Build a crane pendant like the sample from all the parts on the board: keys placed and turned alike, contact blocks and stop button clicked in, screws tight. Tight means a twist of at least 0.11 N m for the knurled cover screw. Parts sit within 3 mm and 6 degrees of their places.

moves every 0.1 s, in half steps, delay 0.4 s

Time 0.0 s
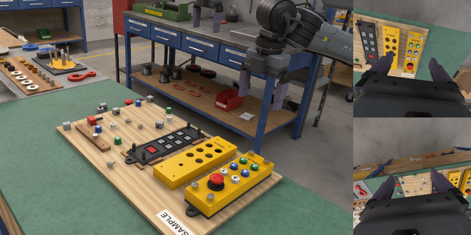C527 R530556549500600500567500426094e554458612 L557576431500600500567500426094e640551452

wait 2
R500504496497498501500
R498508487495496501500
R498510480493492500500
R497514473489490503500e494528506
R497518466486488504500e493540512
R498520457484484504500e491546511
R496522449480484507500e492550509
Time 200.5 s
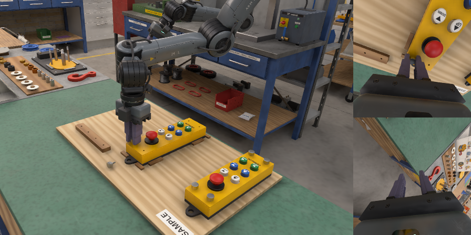C527 R470593590448585490420447473038e580558630 L473621448499600500576501435016e533550493

L501502498499618502500
L501502498497616501500
L501502498497616501500
L501502498499618502500
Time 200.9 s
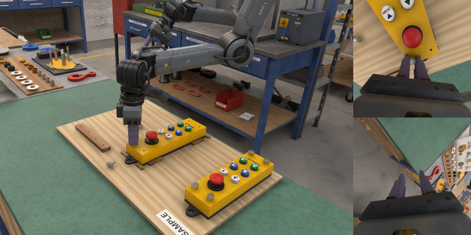C527 R470593589448585490420447473038e580558630 L473621448500600501495501400016e547557484

L501502498500618500500
L501502498497616501500
L501502498499618502500
L501502498500618500500
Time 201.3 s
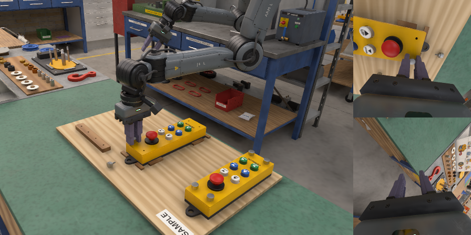C527 R470593589448585490420447473038e580558630 L473621448500600500419500441016e554558482

L500502500500616500500
L500502500499616502500
L500502500499618502500
L500502500500610500500e497498494
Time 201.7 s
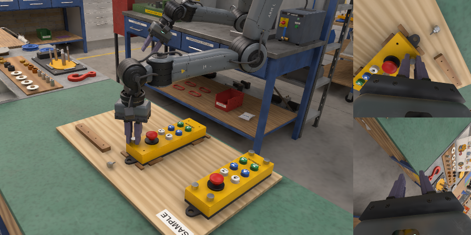C527 R470593589448585490420447473038e580558630 L473621448500600500404500527016e556559481

L500502500500566500500
L500502500500522500500
hold
hold
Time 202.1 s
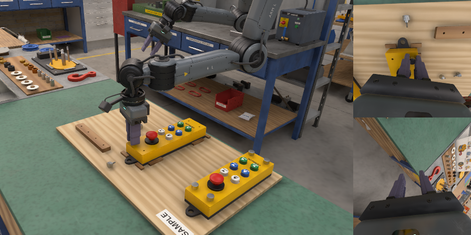C527 R470593589448585490420447473038e580558630 L473621448500600500460500592016e556559479

L500502500500500500510
L500502500500500500508
hold
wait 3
L500500500500474500500
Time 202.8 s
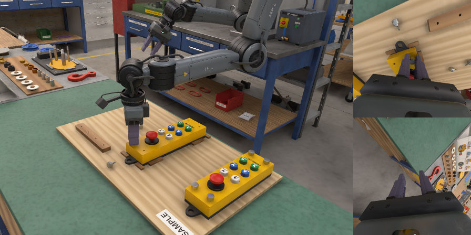C527 R470593589448585490420447473038e580558631 L473622448500600500479500598016e556558479

L500500500500426500500e501500498
L500500500500394500500
L499498497500384500500
L500498500500384500500
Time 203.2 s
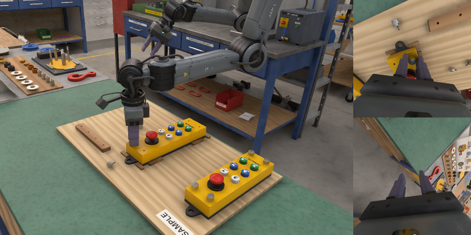C527 R470593589448585490420447473038e580558630 L473622448500600500478500598024e556558479

L499500502500384500500
L499500502500384500500
L500500500500386500500
L500500500500386500500
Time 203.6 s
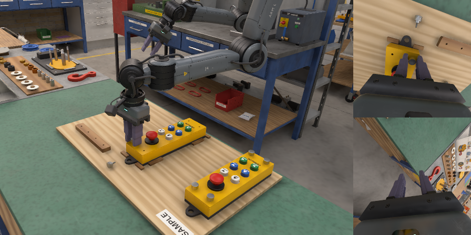C527 R470593589448585490420447473038e580558630 L473622447500600500420500560024e556559480

L500500500500384500500
L500500500501384498500
L500500500501386498500e476494505
L500498500500386500500
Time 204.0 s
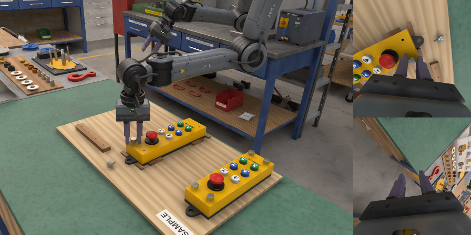C527 R470593589448585490420447473038e580558630 L473622447499600500403499474024e556559482

L500500500500386500500
L501500498501384498500
L500500500501384498500
L500500500500386500500e458486512
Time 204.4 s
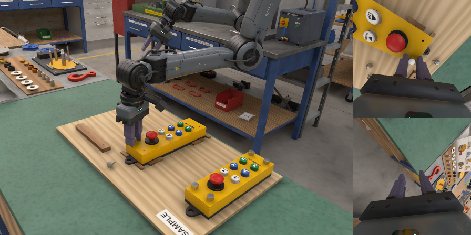C527 R470593589448585490420447473038e580558631 L473622447499600500460500408024e553558483

L501500503501386498500e461486514
L499498502501386498500e481492505
L501500498499386497500e493496500
L501500498501384498500e498500499
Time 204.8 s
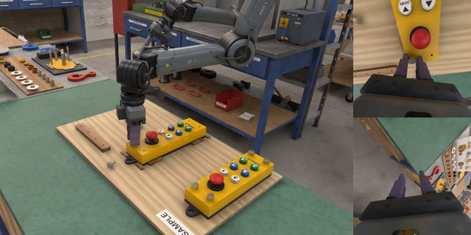C527 R470594589448585490420447473038e580558631 L473621447499600500547501412024e547556484

L500500500500384500500e502502497
L500500500500384500500e500502500
L500500500500384500500e500500500
L500500500500384500500e503500499
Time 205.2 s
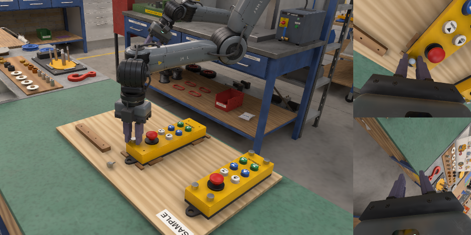C527 R470594589448585490419447473038e580558631 L473621448500600500598500481024e542554486

L500500500500384500500e500500500
L500500500500384500500e499500502
L500498500500384500500e503500499
L500498500500384500500e502500501
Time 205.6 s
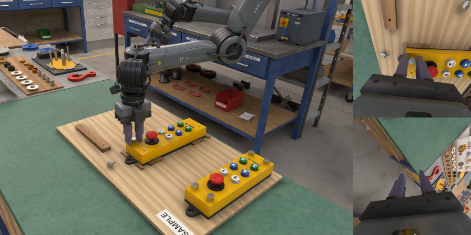C527 R470593589448585490420447473038e580558631 L473621448500600500576500565024e542554486

L500500500500384500500e499500502
L500500500500410500476e500502500
L500500500500460500500
hold
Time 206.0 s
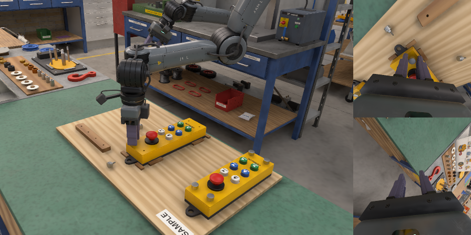C527 R470593589448585490420447473038e580558631 L473621448500600500497500600024e542554486

L500500500500500500500
hold
hold
L500500500500526500500
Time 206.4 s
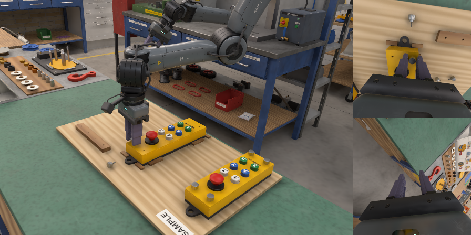C527 R470594589448585490420447473038e580558631 L473621448500600500439500579023e542554486

L500500500500574500500
L500500500500606500500
L500500500500616500500
L500500500500616500500
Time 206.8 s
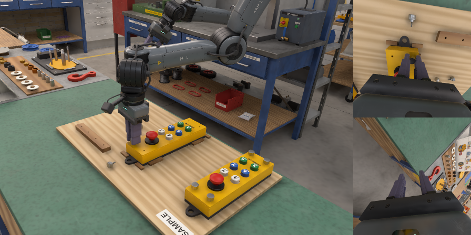C527 R470593589448585490420447473038e580558631 L473621448500600500441500581016e542554486

L501500498500616500500
L501500498500618500500
L501500498499618502500
L500500500499618502500
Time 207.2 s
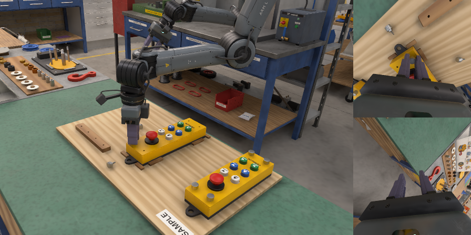C527 R470594589448585490419447473038e580558631 L473621448500600500516500599016e548557483

L500500500500616500500
L500500500500616500500
L501500498500616500500
L501500498500616500500
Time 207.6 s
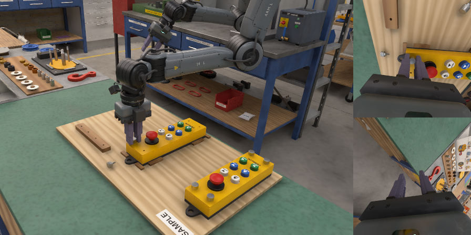C527 R470593589448585490420447473038e580558631 L473621448500600500587500549016e554558482

L501500498500616500500
L500500500499614502500
L500500500499614502500
L500500500500616500500
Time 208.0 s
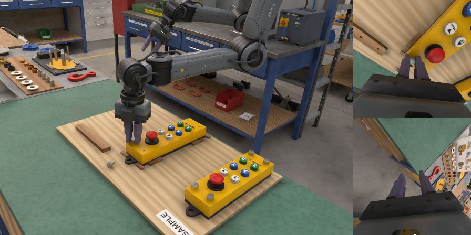C527 R470593589448585490420447473038e580558631 L473621448500600500592500462016e556559482

L500500500500616500500e486494480
L500500500500614500500
L501500498500614500500
L499500497498616499500
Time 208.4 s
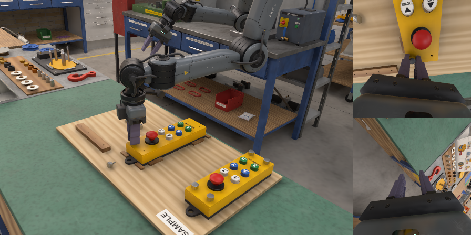C527 R470593589448585490420447473038e580558631 L473621448499600500528500404016e557559480

L498500499498616499500
L498500499499616502500
L500500500499614502500
L501500498500614500500e491492476
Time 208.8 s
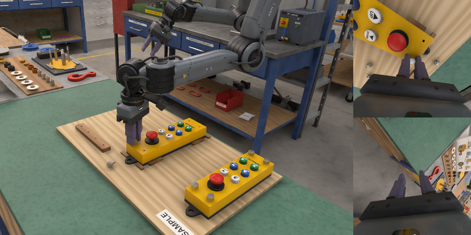C527 R470593590448585490420447473038e580558631 L473621448500600501443500418016e553557476

L501500498500616500500e498500499
L500500500500616500500e500502500
L500500500499616502500e501500498
L500500500499616502500e504502500
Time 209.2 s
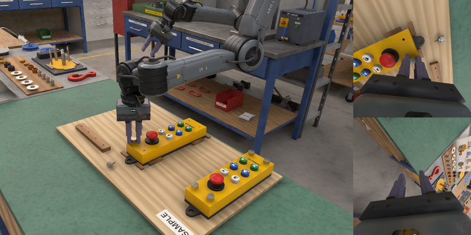C527 R470593589448585490420447473038e580558631 L473621448500600500400500494016e550555468

L500500500499616502500e501500498
L500500500500588500500e501500498
L500500500500542500500
hold
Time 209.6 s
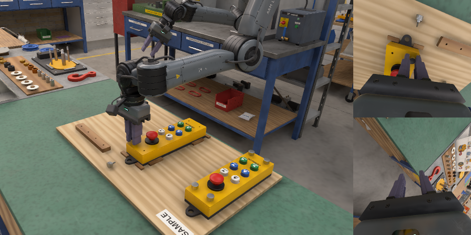C527 R470593589448585490420447473038e580558631 L473621448500600500433499574016e549554467

hold
L500500500500498500510
L500500500500498500508
hold
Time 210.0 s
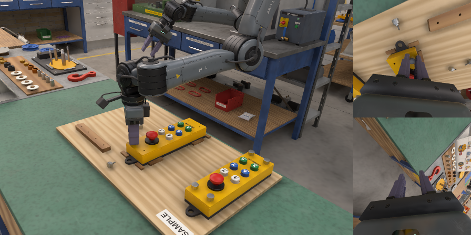C527 R470593589448585490420447473038e580558631 L473621448500600500479499598016e549554467

hold
L500500500500492500500
L500500500500452500500
L500500500500406500500
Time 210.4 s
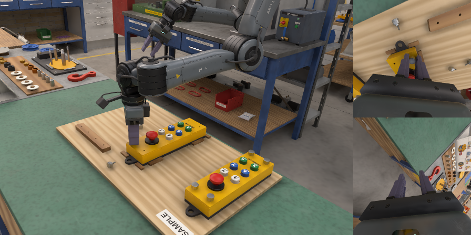C527 R470594589448585490420447473038e580558631 L473621448500600500478499598026e549554467

L499500502500388500500
L500500500500384500500
L500500500500384500500
L500500500500386500500
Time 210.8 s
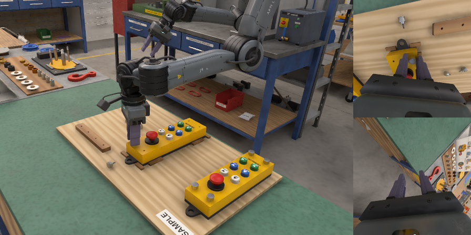C527 R470593589448585490420447473038e580558631 L473621447499600500454499589024e550555469

L500500500500386500500
L500500500498384499500
L500500500498386499500
L500500500500386500500
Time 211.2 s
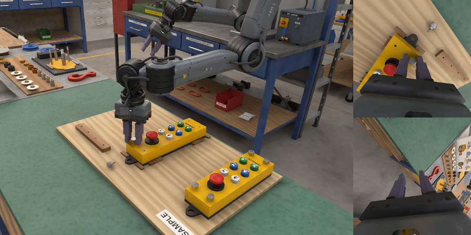C527 R470593589448585490420447473038e580558631 L473621448499600501402499519024e553557476

L500500500500384500500
L500500500500386500500
L500500500500386500500
L500500500500384500500
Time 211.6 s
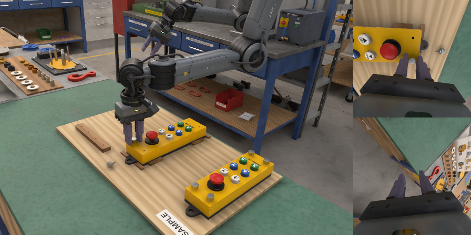C527 R470593589448585490420447473038e580558631 L473621448500600500424500435024e556558480

L498500499500384500500
L498500499500386500500
L500500500500386500500
L500500500501384498500
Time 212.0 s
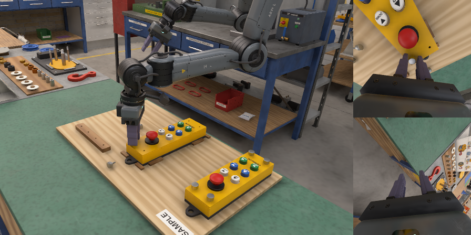C527 R470594589448585490420447473038e580558631 L473621448500600500503500400024e557559482

L500500500501384498500e470494503
L500498500500386500500
L500500500500386500500
L500502500501384498500
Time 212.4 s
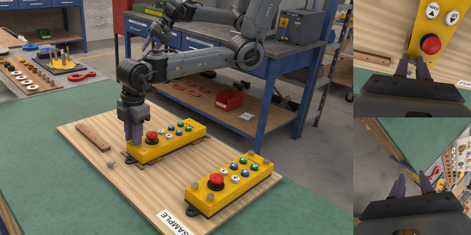C527 R470593589448585490420447473038e580558631 L473621448499600500580501440024e555558483

L500500500501384498500
L500498500501386498500e468488511
L502500501501386498500e486494504
L500502500499384497500e497498501
